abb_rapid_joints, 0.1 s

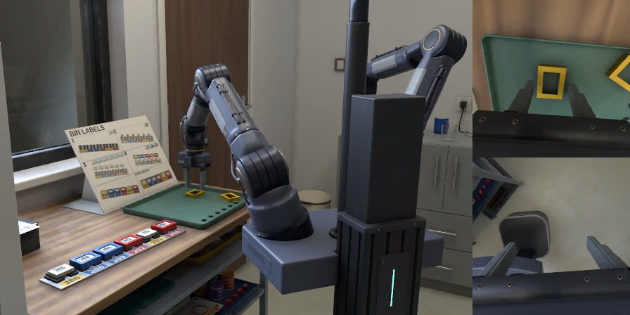R joints -14 -4 -15 111 -22 74 6, 337 -290 223, 0 0 -100, 0 -100 0, 110. L joints -6 50 -14 72 -11 58 -47, 586 237 43, 0 0 -100, -76 -65 0, 53. Torso joints 488. Base. Camera -1039 677 523, 92 -34 -22, -34 -94 0
T_ROB_R: MoveAbsJ [-14.4,-3.9,-14.7,111.1,-21.9,73.8,6.2], vmax, fine, tool0;
T_ROB_R: g_MoveTo 110.0;
T_ROB_L: MoveAbsJ [-5.9,50.3,-13.9,71.6,-11.0,58.1,-46.9], vmax, fine, tool0;
T_ROB_L: g_MoveTo 52.7;
Set_torso [488.2];
Set_base [0.0,0.0,0.0];

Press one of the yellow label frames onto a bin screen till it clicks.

T_ROB_L: MoveAbsJ [-5.0,52.0,-13.8,71.9,-11.0,56.0,-47.0], vmax, fine, tool0;
